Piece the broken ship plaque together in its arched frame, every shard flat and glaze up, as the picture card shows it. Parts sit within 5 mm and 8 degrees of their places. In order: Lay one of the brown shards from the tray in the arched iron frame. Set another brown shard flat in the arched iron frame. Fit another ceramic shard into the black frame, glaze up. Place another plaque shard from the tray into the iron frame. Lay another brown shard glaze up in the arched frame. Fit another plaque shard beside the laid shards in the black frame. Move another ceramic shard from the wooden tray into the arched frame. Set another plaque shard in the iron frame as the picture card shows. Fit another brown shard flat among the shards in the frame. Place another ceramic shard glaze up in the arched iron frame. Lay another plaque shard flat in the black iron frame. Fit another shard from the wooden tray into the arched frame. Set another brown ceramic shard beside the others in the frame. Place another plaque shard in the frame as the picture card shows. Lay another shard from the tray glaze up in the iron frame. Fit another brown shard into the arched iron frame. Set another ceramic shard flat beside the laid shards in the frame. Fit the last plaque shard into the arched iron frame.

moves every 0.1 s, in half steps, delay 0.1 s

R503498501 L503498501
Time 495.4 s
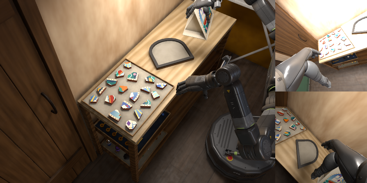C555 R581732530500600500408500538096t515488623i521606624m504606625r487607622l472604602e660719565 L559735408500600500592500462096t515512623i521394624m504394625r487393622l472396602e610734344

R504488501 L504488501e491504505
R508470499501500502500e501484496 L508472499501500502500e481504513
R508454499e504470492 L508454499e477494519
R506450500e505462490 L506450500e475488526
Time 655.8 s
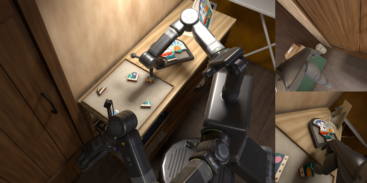C555 R522800492505600498546499589044t515506624i515587626m506544574r490540566l479539560e566723515 L462724333500600500593500536096t515512623i521394624m504394625r487393622l472396602e517719285

R472510465502478510500e473504482
R490506484500490506500e490504494
R497498495
hold
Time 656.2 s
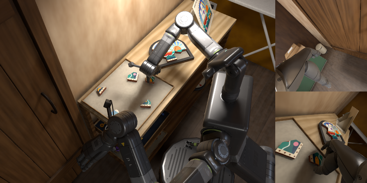C555 R516803485500600500532500595044t515506624i515587626m506544574r490540566l479539560e559723510 L462724333500600500593500536096t515512623i521394624m504394625r487393622l472396602e517719285

hold
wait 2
R503498503
hold
R503498503
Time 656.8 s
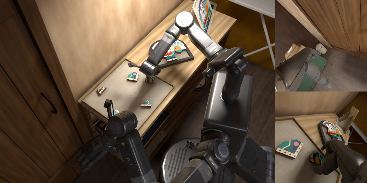C555 R516803485500600500533500595044t515506624i515587626m506544574r490540566l479539560e559723510 L462724333500600500593499536096t515512623i521394624m504394625r487393622l472396602e517719285

hold
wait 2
R502502501t500506500i500496500
R502506501
R502506501i500496500
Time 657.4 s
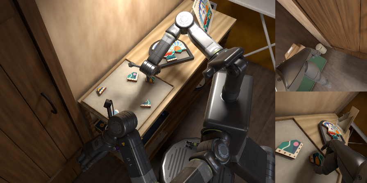C555 R516803485500600500533500595040t515509624i515585626m506544574r490540566l479539560e559723510 L462724333500600500593499536096t515512623i521394624m504394625r487393622l472396602e517719285

R503506500t500504500i500496500
R503510500t500504500i500495500
R503512500500502500500i500495500
R502514501t500503500i500495500
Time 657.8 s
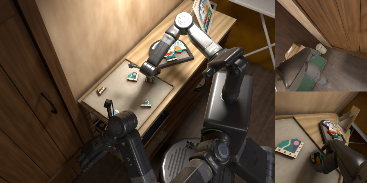C555 R516805485500600500533500594032t515514624i515579626m506544574r490540566l479539560e558724510 L462724333500600500593500536096t515512623i521394624m504394625r487393622l472396602e517719285

R502514501t500503500i500495500
R502508501t500504500i500495500
Rt500504500i500494500
Rt500504500i500494500
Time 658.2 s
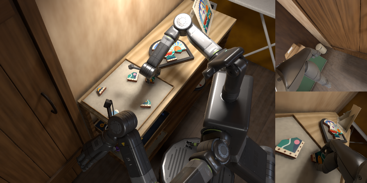C555 R516808485500600500534500594026t515518624i515574626m506544574r490540566l479539560e558726510 L462724333500600500593499536096t515512623i521394624m504394625r487393622l472396602e517719285

Rt500502500i500497499
Rt500507499i501493498m500500499r500500498l500500498
Rt501511498i502489497m500500497r500500497
Rt501512498i501489498l501500497
Rt501512498i501489498m500500497r500500497
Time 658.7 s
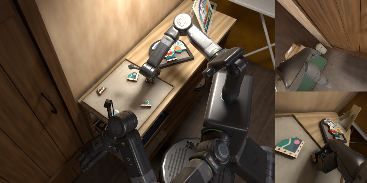C555 R516808485500600500534500594024t515518624i515572625m506544573r490540564l479539558e558726510 L462724333500600500593500536096t515512623i521394624m504394625r487393622l472396602e517719285

R502492501m500500497r500500497l501500498
R502482501m500500497l500500498
R503462500m500500497r500500497l500500498
R506444502500498500500
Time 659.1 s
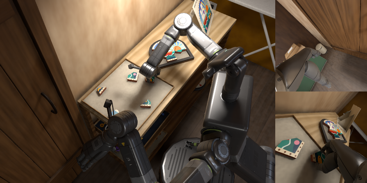C555 R516806485500600500534500594024t515519624i515572625m506544569r490540561l479539555e558725510 L462724333500600500593499536096t515512623i521394624m504394625r487393622l472396602e517719285

R517444514500486500500m500500497r500501497l500501498e534464513 Le500500500
R531454529500472500500
R552472553500450500500m500500497r500501498l500501498
R571486571500434500500
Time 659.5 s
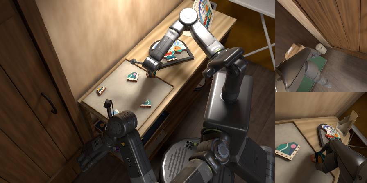C555 R519796488500600500524500597024t515519624i515572625m506544565r490541558l479540553e565719513 L462724333500600501593499536096t515512623i521394624m504394625r487393622l472396602e517719285

R577496573500430500500e664524563
R572498567500432500500m500501499r499501499l500501499e678534547
R567500560500434500500e687562527
R561502555500440500500
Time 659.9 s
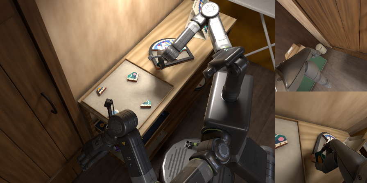C555 R534794503500600500475500597024t515519624i515572625m506544563r490541557l478541552e599723526 L462724334500600500593500536096t515512623i521394624m504394625r487393622l472396602e517719285

R557502551500444500500
R557506551500446500500e657628458
R561508557500440500500e646612433
R569512564501436498500e634568423
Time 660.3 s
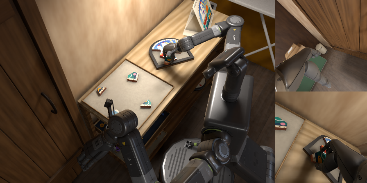C555 R545795514500600499437501577024t515519624i515572625m506545563r490542556l478542551e636747524 L462724334500600500593500536096t515512623i521394624m504394625r487393622l472396602e517719285

R567512563503438500500e605526429
R559510558503444500500e572508446
R545508546502454501500e544502464
R525504526502472501500e522506480
